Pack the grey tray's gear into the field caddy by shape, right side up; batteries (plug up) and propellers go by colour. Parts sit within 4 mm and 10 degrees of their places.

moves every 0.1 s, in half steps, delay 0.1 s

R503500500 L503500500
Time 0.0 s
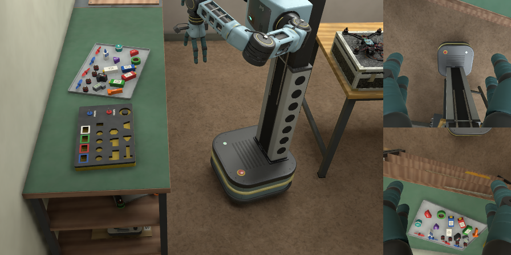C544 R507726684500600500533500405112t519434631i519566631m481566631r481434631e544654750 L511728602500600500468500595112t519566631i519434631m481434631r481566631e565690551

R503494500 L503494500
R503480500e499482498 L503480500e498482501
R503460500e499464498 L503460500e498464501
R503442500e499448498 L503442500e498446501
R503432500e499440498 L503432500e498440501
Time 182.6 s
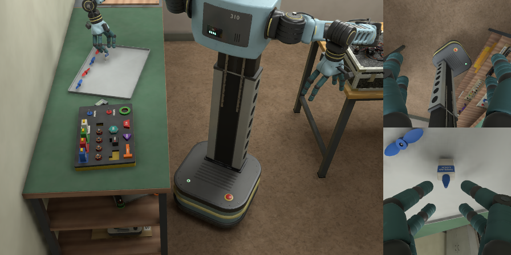C544 R407774674528594481557500582035t518474631i519526631m481525631r481475631e454679691 L620712524500600500410500456112t519566631i519434631m481434631r481566631e666688576

R500500497
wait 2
R502514499
R502528499
R502538499
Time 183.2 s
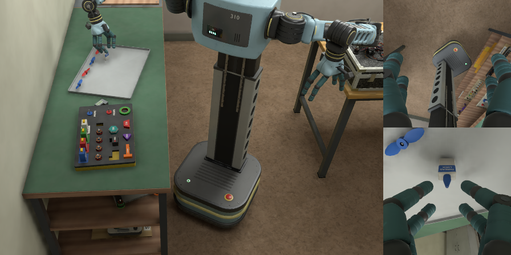C544 R407775673528594481557500582035t518474631i519526631m481525631r481475631e454679691 L620712524500600500410500456112t519566631i519434631m481434631r481566631e666688576

R502536499
R500524500502500499500
hold
R500504500
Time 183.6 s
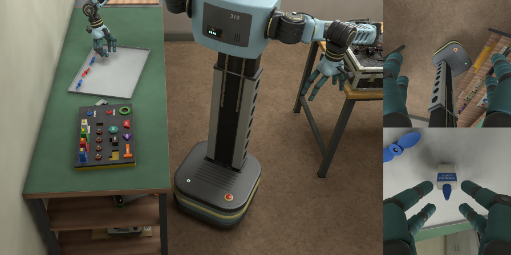C544 R407780673528594480557500582035t518474631i519526631m481525631r481475631e452682690 L620712524500600500410500456112t519566631i519434631m481434631r481566631e666688576

R500502500500500500500
R502500499
hold
Rt500506500i500494500m500494500r500506500
R500500500t500512500i500488500m500488500r500512500
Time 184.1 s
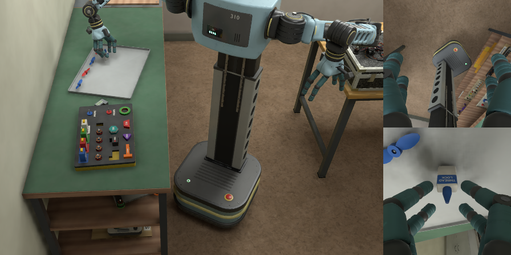C544 R407781673529594481557500582035t518474631i519526631m481525631r481475631e451682689 L620712524500600500410500456112t519566631i519434631m481434631r481566631e666688576

R500502500t500512500i500488500m500488500r500512500
Rt500501499i500498499m500498499r500502499
Rt500503498i500494497m500498498r500503498
Rt500506496i500488495m500494496r500507496
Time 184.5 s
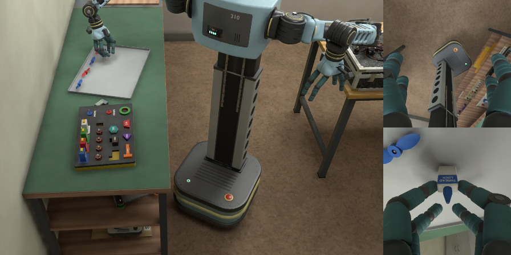C544 R407781673528594481557500582023t518481632i519520632m481516631r481485631e451682689 L620712524500600500410500456112t519566631i519434631m481434631r481566631e666688576

R500500500t500508497i500487495m500491496r500509496
R500488500t500509497i500486495m500492497r500508497
R500476500m500495499
R502466499i500487496m500498500
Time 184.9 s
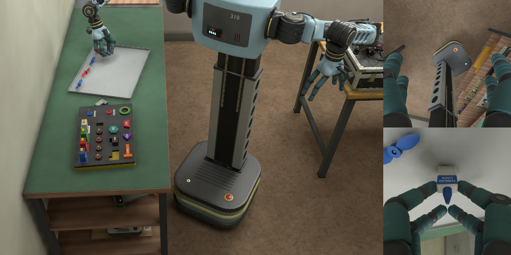C544 R407780673529594481557500582021t518482630i519519631m481508627r481493627e451682689 L620712524500600500410500456112t519566631i519434631m481434631r481566631e666688576

R502464499
R502472499
hold
hold
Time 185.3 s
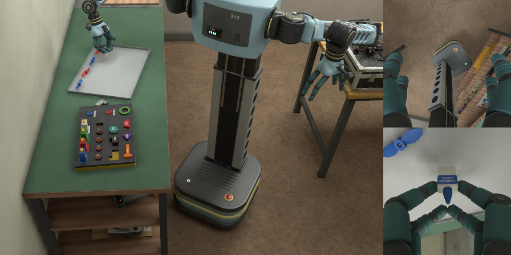C544 R407776673528594481557500582021t518482630i519519631m481508627r481493627e453680690 L620712524500600500410500456112t519566631i519434631m481434631r481566631e666688576

hold
hold
B501501500
B505504498
R502498499 B512510494
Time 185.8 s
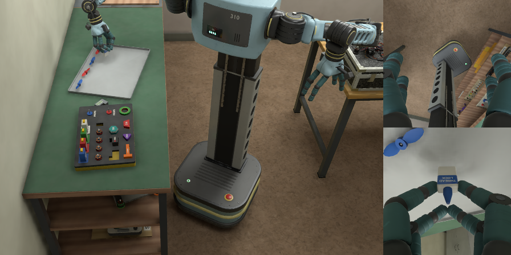C544 R407775673529594481557500582021t518482630i519519631m481508627r481493627e453679690 L620712524500600500410500456112t519566631i519434631m481434631r481566631e666688576

B521517488
B530524484
B538530480
B545535477
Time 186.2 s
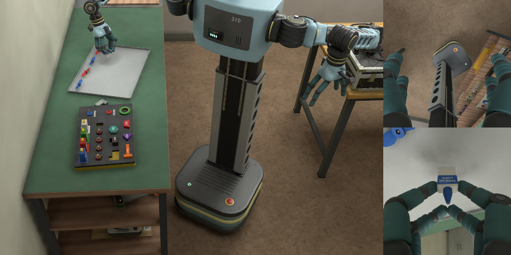C544 R410775669528594480559500581021t518482630i519519631m481508627r481493627e457679684 L619712514500600500409500459112t519566631i519434631m481434631r481566631e666688563

B550538474
B553541472
B555543470
B556544470
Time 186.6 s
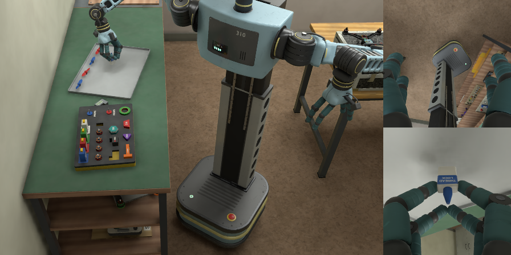C544 R418775653526594478565500576021t518482630i519519631m481508627r481493627e466679666 L616712484500600500406500465112t519566631i519434631m481434631r481566631e666688531

B556543471
B553541473
B549538474
B543534477
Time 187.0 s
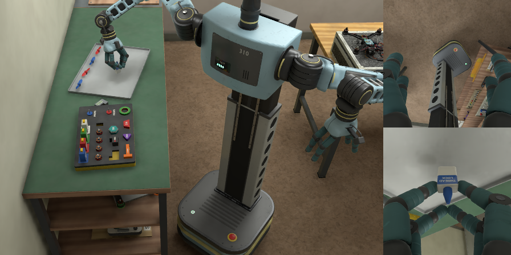C544 R426775636524594476571500571021t518482630i519519631m481508627r481493627e475679645 L609713450500600500404500473112t519566631i519434631m481434631r481566631e663688494

B536528481
Rt500508498i500486495 B528522485
B519515490
B510508494
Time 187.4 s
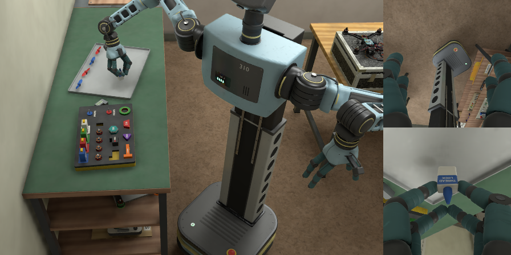C544 R431775623523594475575499567021t518482630i519519631m481508627r481493627e480679630 L603713427500600501402500478112t519566631i519434631m481434631r481566631e659688468

hold
hold
hold
hold
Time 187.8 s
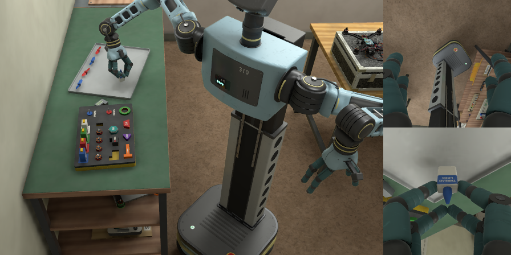C544 R432775622523594474575500566021t518482631i519519631m481508627r481493627e481679628 L601712425500600500402500480112t519566631i519434631m481434631r481566631e659688464

hold
hold
hold
hold
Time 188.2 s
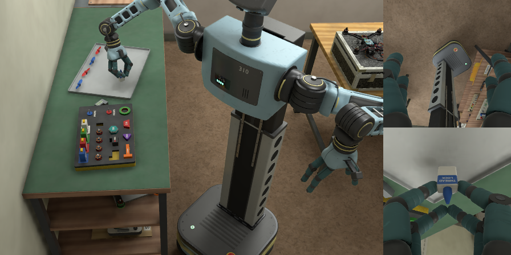C544 R432775622523594474575500566021t518482631i519519631m481508627r481493627e481679628 L601712425500600500402500480112t519566631i519434631m481434631r481566631e659688464

R500498500
R496484491500502500500
R491468477500506500500
R479462446500512500500
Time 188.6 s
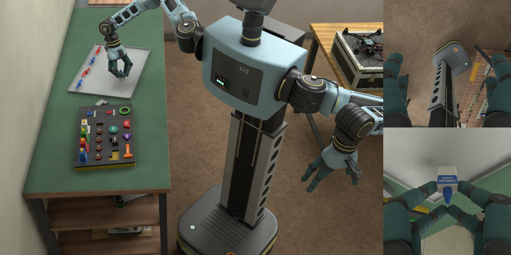C544 R432775622523594474575500566021t518482631i519519631m481508627r481493627e481679628 L601712425500600500402500480112t519566631i519434631m481434631r481566631e659688464

R465462415500520500500
R448474380500528500500
R438486358500532500500e460502484
R437494344500536500500e453508482
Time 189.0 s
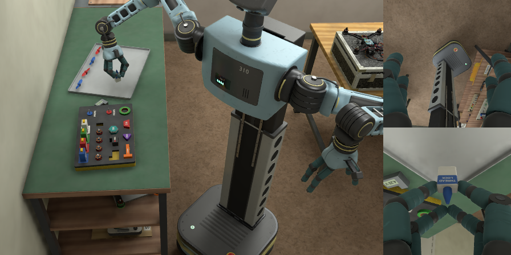C544 R427769612521594473581499559021t518482631i519519631m481508627r481493627e480676627 L601712425500600500402500480112t519566631i519434631m481434631r481566631e659688464

R441498336498538501500e449516479
R451498332498540501500
R460498328498540501500
R475498325498538501500
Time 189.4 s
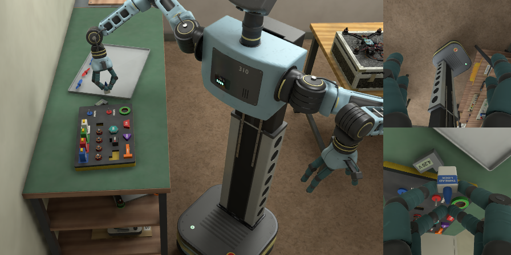C544 R418769588515594470590499543021t518482631i519519631m481508627r481493627e473678624 L601712425500600500402500480112t519566631i519434631m481434631r481566631e659688464

R486500327498538501500
R498502340498534501500
R505506360498532501500
R507512395498524501500
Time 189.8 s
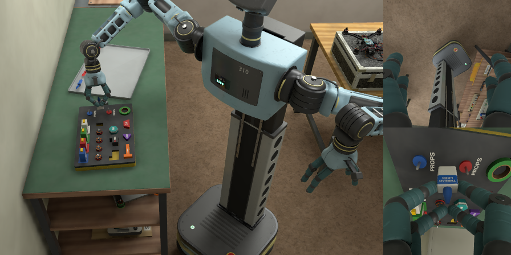C544 R415769562509594468597499525021t518482631i519519631m481508627r481493627e464679619 L601712425500600500402500480112t519566631i519434631m481434631r481566631e659688464

R507518429498516501500
R507520461
R503518481
hold
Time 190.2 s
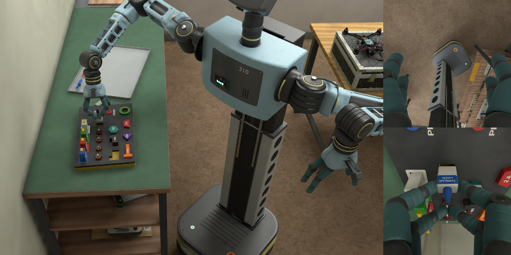C544 R416771549505594467599500515021t518482631i519519631m481508627r481493627e459682615 L601712425500600500402500480112t519566631i519434631m481434631r481566631e659688464

hold
R501502502
hold
hold
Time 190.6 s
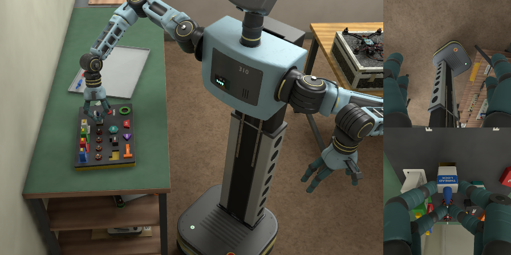C544 R416773548505594466599500514021t518482631i519519631m481508627r481493627e458682614 L601712425500600500402500480112t519566631i519434631m481434631r481566631e659688464

hold
hold
R502498503
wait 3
R501500502
R500502500
R500504497
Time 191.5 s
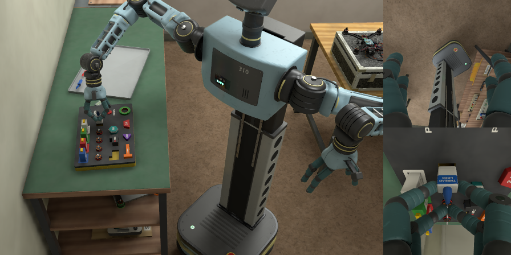C544 R416773548505594466599500514021t518482631i519519631m481508627r481493627e459682614 L601712425500600500402500480112t519566631i519434631m481434631r481566631e659688464

R500506497
R502510499
R502512499
R501512502
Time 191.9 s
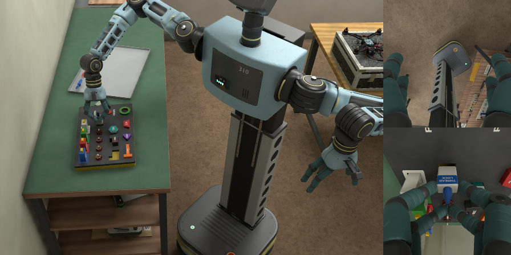C544 R416773548505594466599500514021t518482631i519519631m481508627r481493627e458682614 L601712425500600500402500480112t519566631i519434631m481434631r481566631e659688464

R500512500
R500512500
R502514499
R503514500
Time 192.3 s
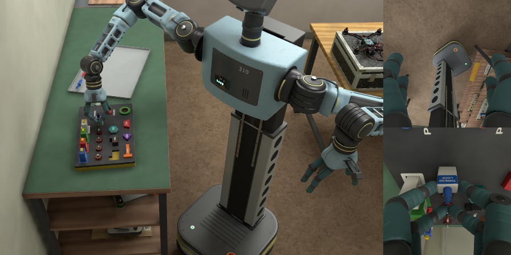C544 R416776548505594467599500514021t518482631i519519631m481508627r481493627e457683613 L601712425500600500402500480112t519566631i519434631m481434631r481566631e659688464

R503514500
R501512502
R501512502
R501512502
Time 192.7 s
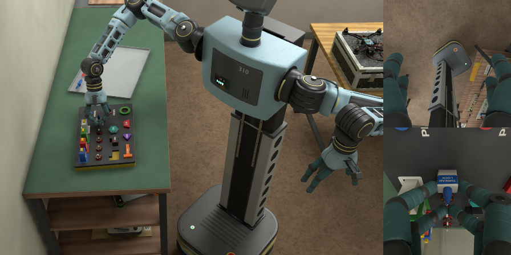C544 R416778548505594466599500514021t518482631i519519631m481508627r481493627e457684613 L601712425500600500402500480112t519566631i519434631m481434631r481566631e659688464

hold
hold
hold
hold
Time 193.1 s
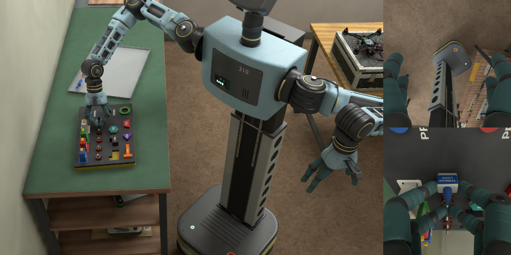C544 R416779548505594466599500514021t518482631i519519631m481508627r481493627e456684612 L601712425500600500402500480112t519566631i519434631m481434631r481566631e659688464

R500502500t500506499i500489497r500501500
Rt500502500i500496499r500501500
Rt500499500i500501500m500501500r500499500
R501498502t500497499i500503500m500503500r500497500
R503482500t500497499i500504500m500504500r500496500
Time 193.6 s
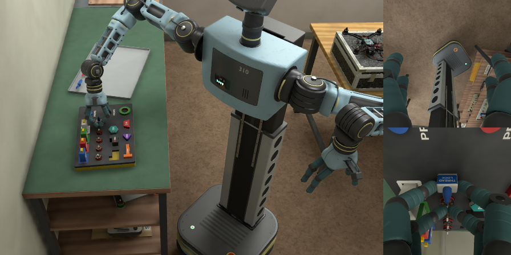C544 R416780548505594467599500514023t518481631i519520631m481508627r481493627e456684612 L601712425500600500402500480112t519566631i519434631m481434631r481566631e659688464

R501466504499502498500
R498454521494512499500i500500499m500507502r500493502
R492454545489524498500i500499500m500509503r500491503e545476537
R486466578478544500500t500500501m500509503r500491503
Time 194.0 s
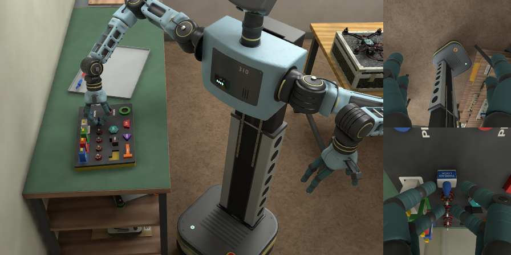C544 R416776548505594466599500513029t518478630i519523631m481512628r481489628e457683613 L601712425500600500402500480112t519566631i519434631m481434631r481566631e659688464

R482480607472560502500r500493502
R480492631466572504500m500504501r500495501
R476498641464576508500
R476506641466576511500e599520551
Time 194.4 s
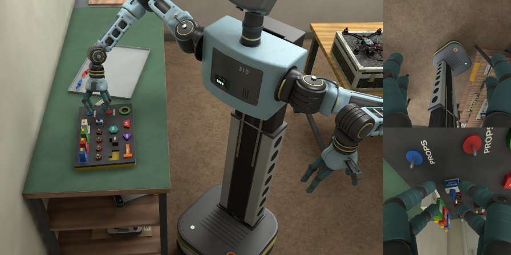C544 R413772561494589455599500487028t518478631i519522631m481521631r481480631e468678621 L601712425500600500402500480112t519566631i519434631m481434631r481566631e659688464

R478516630470570513500
R485532601476556512500m500501500
R492544569484540509500
R495544538
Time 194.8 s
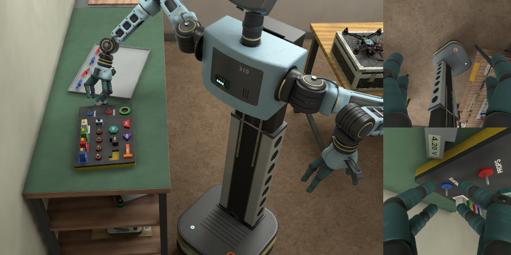C544 R408773581471580447588500452028t518478631i519522631m481522631r481478631e482682628 L601712425500600500402500480112t519566631i519434631m481434631r481566631e659688464

R498536518497512502500
hold
hold
R500504500
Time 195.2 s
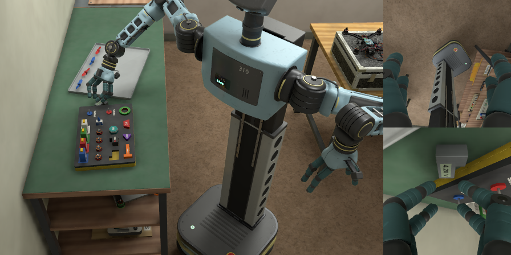C544 R408779586464577447582499443028t518478631i519522631m481522631r481478631e484688629 L601712425500600500402500480112t519566631i519434631m481434631r481566631e659688464

hold
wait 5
R500500497
hold
hold
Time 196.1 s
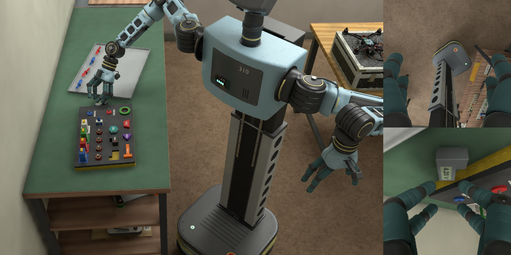C544 R408780586464577447582500443028t518478631i519522631m481522631r481478631e484688629 L601712425500600500402500480112t519566631i519434631m481434631r481566631e659688464

hold
R499510498
R499522498
R499528498
